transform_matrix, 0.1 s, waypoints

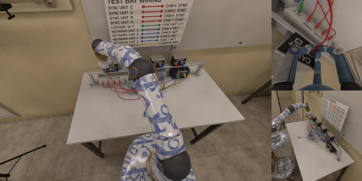R 683 257 984, 33 1 -94, -20 98 -6, 10, tips 0 -15 146, 9 9 144, -7 8 144. Base. Head -8 50. Camera 17 141 1524, 64 -9 -77, -14 -99 0
matrix: -0.923 -0.197 0.330 0.683 -0.207 0.978 0.005 0.257 -0.324 -0.063 -0.944 0.984; gripper: 0.010; thumb: 0.000 -0.015 0.146; index: 0.009 0.009 0.144; middle: -0.007 0.008 0.144
base: 0.000 0.000 0.000
head: -0.140 0.872

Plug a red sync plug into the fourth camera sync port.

matrix: -0.926 -0.196 0.324 0.681 -0.206 0.979 0.004 0.258 -0.317 -0.063 -0.946 0.990; gripper: 0.029; thumb: 0.000 -0.023 0.147; index: 0.021 0.011 0.147; middle: -0.019 0.011 0.147
base: 0.000 -0.001 0.000
head: -0.146 0.872
